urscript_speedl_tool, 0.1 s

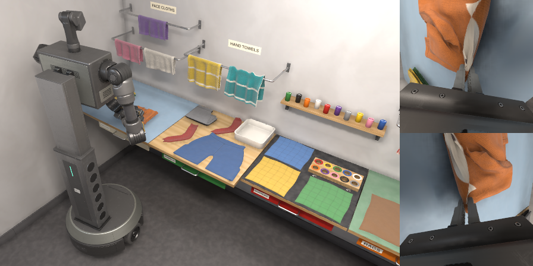R -382 1302 1869, 18 82 55, 37 -57 73, 8. L -500 1300 1929, 26 82 51, -37 58 -73, 7. Base. Camera 2112, 2 60 80, 100 -3 0

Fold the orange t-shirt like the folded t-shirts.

speedl(in_tool([0.000, 0.000, 0.000, 0.00, 0.00, 0.00]), a=5) # right
rq_move(238) # right
speedl(in_tool([0.003, -0.003, -0.001, -0.04, 0.07, -0.04]), a=5) # left
rq_move(198) # left
set_base([0.000, 0.000, 0.00])
